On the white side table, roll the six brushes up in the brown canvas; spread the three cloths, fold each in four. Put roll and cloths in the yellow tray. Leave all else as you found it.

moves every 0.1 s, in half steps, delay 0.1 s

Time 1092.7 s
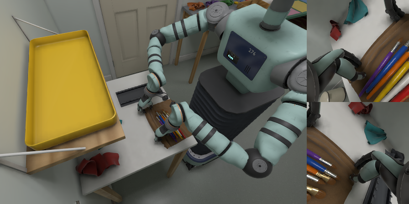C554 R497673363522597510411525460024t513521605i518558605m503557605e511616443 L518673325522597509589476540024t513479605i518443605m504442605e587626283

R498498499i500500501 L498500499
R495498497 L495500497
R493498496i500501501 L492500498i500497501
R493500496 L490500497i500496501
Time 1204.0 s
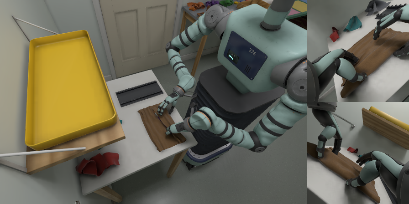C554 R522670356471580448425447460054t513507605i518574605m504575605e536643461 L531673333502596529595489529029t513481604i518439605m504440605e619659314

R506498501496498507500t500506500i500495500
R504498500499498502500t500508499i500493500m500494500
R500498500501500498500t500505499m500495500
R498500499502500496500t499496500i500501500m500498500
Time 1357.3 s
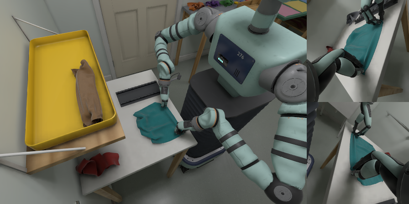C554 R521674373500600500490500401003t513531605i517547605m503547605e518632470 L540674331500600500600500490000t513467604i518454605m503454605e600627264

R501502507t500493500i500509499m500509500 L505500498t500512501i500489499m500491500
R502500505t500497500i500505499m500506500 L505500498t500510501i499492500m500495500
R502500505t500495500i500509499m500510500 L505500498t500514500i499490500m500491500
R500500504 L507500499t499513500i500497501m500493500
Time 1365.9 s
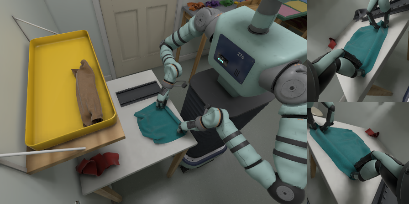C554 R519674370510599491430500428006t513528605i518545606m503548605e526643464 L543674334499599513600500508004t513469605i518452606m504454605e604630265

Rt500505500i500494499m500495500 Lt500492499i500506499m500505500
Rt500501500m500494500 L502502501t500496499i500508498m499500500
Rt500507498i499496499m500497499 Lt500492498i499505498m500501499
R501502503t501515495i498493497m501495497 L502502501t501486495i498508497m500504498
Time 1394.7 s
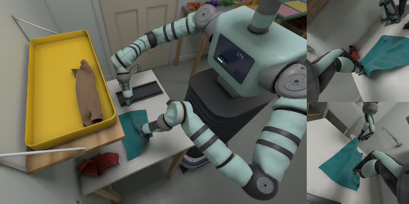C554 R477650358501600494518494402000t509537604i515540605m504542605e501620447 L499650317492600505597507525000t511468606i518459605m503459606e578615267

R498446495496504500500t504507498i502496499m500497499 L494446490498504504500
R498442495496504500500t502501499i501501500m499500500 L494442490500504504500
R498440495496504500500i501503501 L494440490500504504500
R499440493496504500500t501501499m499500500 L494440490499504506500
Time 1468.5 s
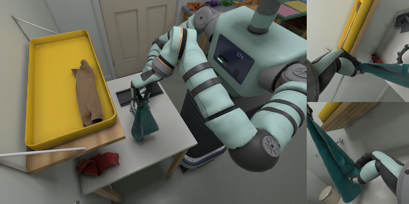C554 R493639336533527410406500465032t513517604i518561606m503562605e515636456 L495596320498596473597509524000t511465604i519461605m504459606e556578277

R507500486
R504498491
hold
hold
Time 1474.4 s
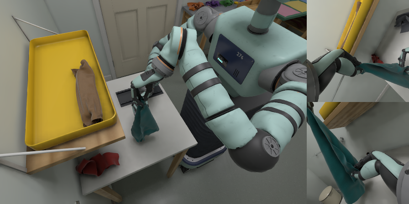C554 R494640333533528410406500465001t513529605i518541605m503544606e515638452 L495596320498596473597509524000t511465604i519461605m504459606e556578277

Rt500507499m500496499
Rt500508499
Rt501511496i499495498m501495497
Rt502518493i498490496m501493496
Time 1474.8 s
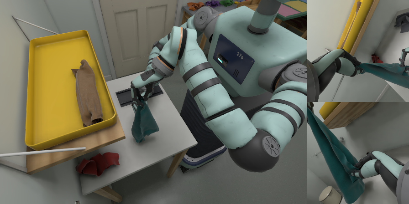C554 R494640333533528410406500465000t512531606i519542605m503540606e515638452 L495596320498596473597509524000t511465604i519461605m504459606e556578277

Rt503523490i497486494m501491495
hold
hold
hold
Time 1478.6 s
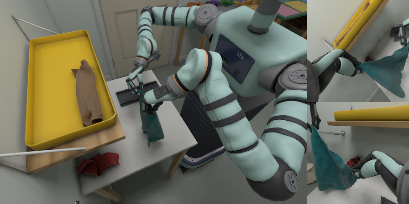C554 R489624351528572437413492452000t512532605i519539604m506539606e498596465 L502600314491600500597509523000t511465604i519461605m504459606e569591265

R499466515519494512500 L511510501511502501500
R499462515518494513500 L510512503513500502500
R500460513520494514500 L510512503512500504500
R498460513521494513500 L510514503512502504500
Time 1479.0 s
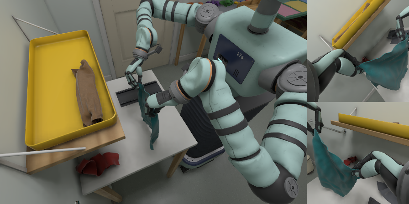C554 R488617355523582448416490447000t512532605i519539604m506539606e497586465 L504603314489599508597509523000t511465604i519461605m504459606e572596264

R498462513519494512500 L510514503510502503500
R499464511519496512500 L510512503510502503500
R500470509515496510500 L507510504508502502500
R502478505510496507500 L506506501506500501500
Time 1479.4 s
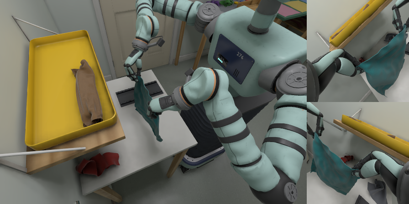C554 R487609358517591462419491442000t512532605i519539604m506539606e497576463 L505607315487598516597509522000t511465604i519461605m504459606e575601263

R501486503 L504502502
R502494501502500501500
hold
hold
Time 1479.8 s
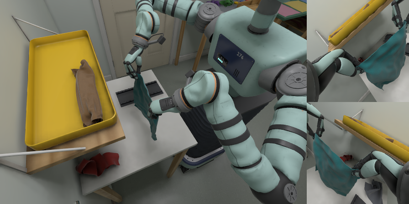C554 R486608358515592465420491441000t512532605i519539604m506539606e497573462 L506608315487598518597509522000t511465604i519461605m504459606e576603263

hold
R503496504 L505496498
R500482504 L504480496
R498402504 L504402497e477432497
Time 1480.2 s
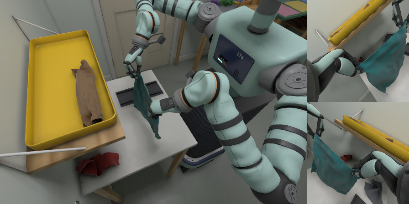C554 R486607359516592465420491441000t512532605i519539604m506539606e497573463 L506607315487598518597509522000t511465604i519461605m504459606e577603263

R501346503 L503346499e466388501
R505470503 L505468503e492484503
R506604501 L504604502
R501522498 L498522499
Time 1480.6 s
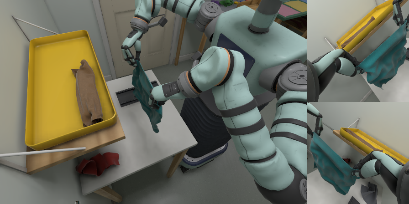C554 R487596359515592465420491441000t512532605i519539604m506539606e498565462 L507596315487598518597509522000t511465604i519461605m504459606e573591262

R498392499 L500392500e480414499
R505476503 L505476503e494490504
R510602503 L507604504e520598505
R503520499 L502520501e502524501
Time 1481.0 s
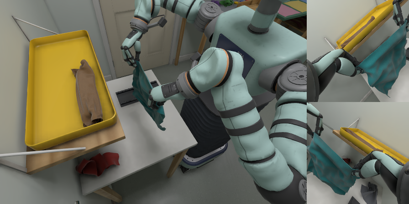C554 R486596359515592465420491441000t512532605i519539604m506539606e498565462 L506597315487598518597509522000t511465604i519461605m504459606e573591262

R498392499 L500390500e478414500
R503476504 L504476502e496486500
R507604504 L507604504e521594504
R503520499 L502520501e502524501
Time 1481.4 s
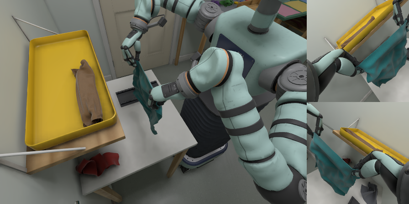C554 R486596359515592465420491441000t512532605i519539604m506539606e498565462 L506597315487598518597509522000t510465604i519461605m504459606e573592262

R501390498 L498390499e477414502
R504476502 L504476500e497486501
R507620504 L508620502e527608504
R504618500 L502618501
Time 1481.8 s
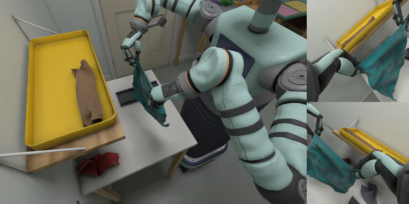C554 R486597359515592465420491441000t512532605i519539604m506539606e498565462 L506597315487598518597509522000t510465604i519461605m504459606e573592262

R501542498 L500542500
R502504501
L505496503
hold
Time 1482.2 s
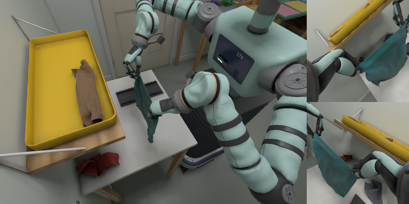C554 R486608359516592465420491441000t512532605i519539604m506539606e497573463 L506608314487598518597509522000t510465604i519461605m504459606e577605263

hold
hold
hold
hold
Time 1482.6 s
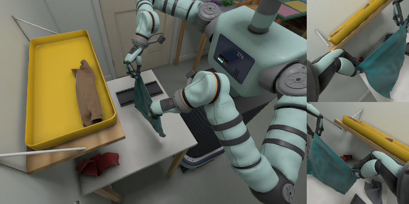C554 R486608359515592465420491441000t512532605i519539604m506539606e497573463 L506608315487598518597509522000t510465604i519461605m504459606e577605263

hold
L502496501
hold
hold
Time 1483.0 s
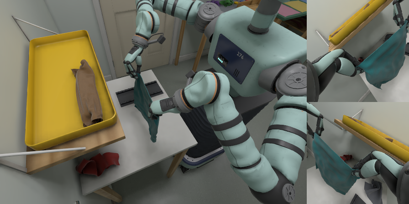C554 R486608359515592465420491441000t512532605i519539604m506539606e497573463 L506607315487598518597509522000t510465604i519461605m504459606e577605263

L502498501
hold
hold
hold
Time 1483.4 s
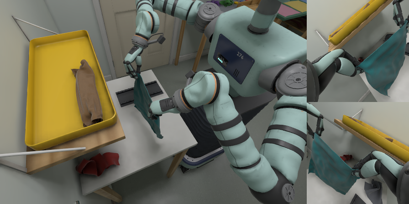C554 R486608359515592465420491441000t512532605i519539604m506539606e497573463 L506608315487598518597509522000t510465604i519461605m504459606e576605263

hold
hold
hold
hold
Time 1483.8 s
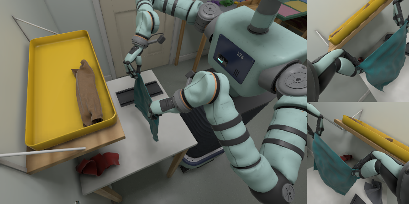C554 R486608359515592465420491441000t512532605i519539604m506539606e497573463 L506608315487598518597509522000t510465604i519461605m504459606e576605263

hold
hold
hold
hold
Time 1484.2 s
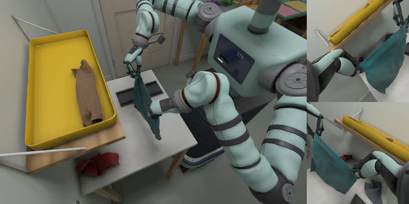C554 R486608359515592465420491441000t512532605i519539604m506539606e497573463 L506608315487598518597509522000t510465604i519461605m504459606e576605263

hold
hold
hold
hold
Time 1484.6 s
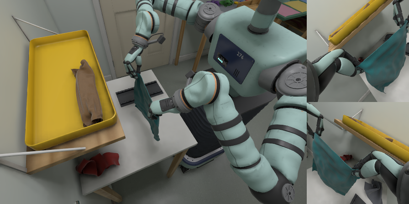C554 R486608359515592465420491441000t512532605i519539604m506539606e497573463 L506608315487598518597509522000t510465604i519461605m504459606e576605263

hold
hold
hold
hold
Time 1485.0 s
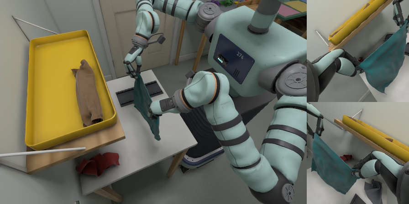C554 R486608359515592465420491441000t512532605i519539604m506539606e497573463 L506608315487598518597509522000t510465604i519461605m504459606e576605263

hold
hold
hold
hold
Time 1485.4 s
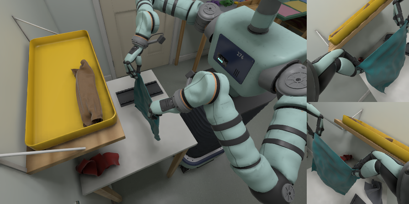C554 R486608359515592465420491441000t512532605i519539604m506539606e497573463 L506608315487598518597509522000t510465604i519461605m504459606e576605263

hold
hold
hold
R513498506503498495500 L513498504504502496500
R524498510506496487500 L526498511508504488500
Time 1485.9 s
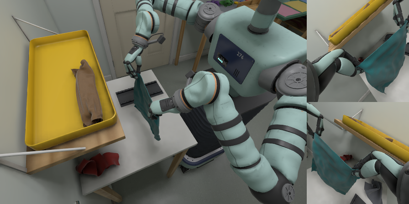C554 R487608359516592465420492441000t512532605i519539604m506539606e497573463 L506608315488598518597508522000t510465604i519461605m504459606e576605263

R531498513507496481500 L533498514511504483500
R535500515508496479500 L536498513514504480500
R538500517511494479500 L539500515516506477500
R543502517512492475500 L540502518517506475500
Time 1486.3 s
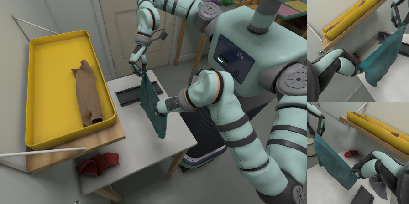C554 R494608362530591471421506438000t512532605i519539604m506539606e498571464 L514608318501596528598493519000t510465604i519461605m504459606e578601261

R545502518512492472500 L542504519518506473500e507494495
R544504520512492472500 L545504518518506473500
R542506519512492472500 L545504518518506473500
R542506519512492470500 L545506518518508473500
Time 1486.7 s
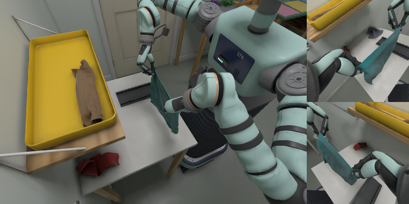C554 R504609367549585481429527436000t512533605i519539604m506540606e499569465 L523609322521589540595472512000t510465604i519461605m504459606e581599259

R542506519513492473500 L542508519518508473500
R540508518512492475500 L540510518518506473500
R537510516512494477500 L538510514516504477500e507514499
R533510514509494478500 L533510514514504480500
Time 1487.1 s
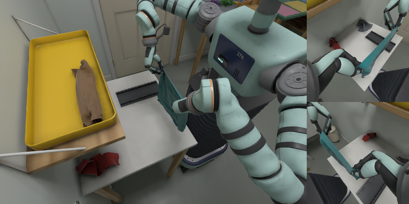C554 R513611371566575492440547435000t513533605i519539605m506540606e498570465 L533612326540577549588453503000t510465604i519461605m504459606e584598258

R528508512507494481500 L530510512512506481500
R524508510508496484500 L524510510510504485500
R518510509505498489500 L518510509507502490500
R511512505504498493500 L511510505504502493500
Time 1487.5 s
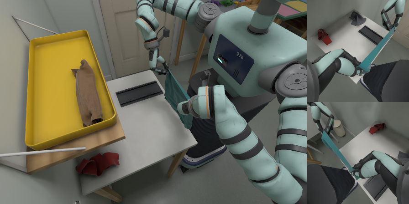C554 R519614374576565499449558437000t513533605i519539605m506540606e498571464 L539614329550567554582442496000t510464604i519461605m504459606e586601257

R504514502 L502514501
R495518497 L495518497
R487522494 L489522495
R484526492 L484526492
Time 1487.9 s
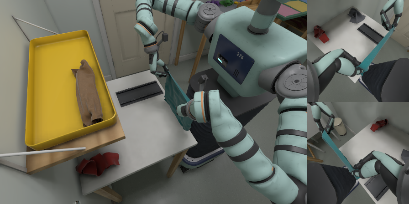C554 R519618373577563500451560437000t513533605i519539605m506540606e497574463 L539618329552566554580441494000t510464604i519461605m504459606e586603258

R482528491 L480528490e498532513
R479530492 L480530490e497532514
R478528491 L479530492
R479528489 L478528491
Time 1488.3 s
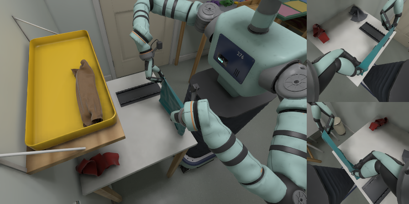C554 R514625371577563500451560437000t513533605i519539605m506540606e496578461 L534625327553565554580440494000t510464604i519461605m504459606e586609260

R474528489 L475528488
R472530488 L471528486
R470530488 L470530488
R469530487 L469530487
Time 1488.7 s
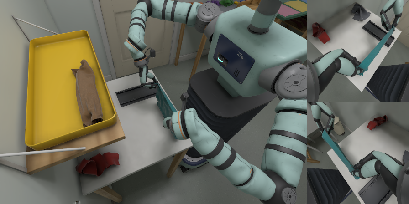C554 R508632368577563500451560437000t513533605i519539605m506540606e494582458 L527632324553565554580440494000t510464604i519461605m504459606e584613262

R470530485 L469530487
R471530486 L469530487e486528520
R470532488 L470532488
R469534487499500502500 L469534487
